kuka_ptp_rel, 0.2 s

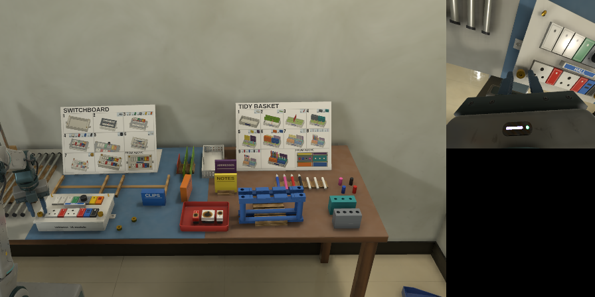R joints -92 15 14 110 -5 56 -9, -42 432 76, 1 0 -100, 89 45 1, 32. Torso joints 320. Base. Camera 727 -670 1064, -6 84 -54, 100 6 -2

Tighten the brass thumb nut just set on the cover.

PTP_REL {A1 4.21, A2 0.38, A3 4.84, A4 -0.05, A5 -1.23, A6 0.28, A7 -24.57}
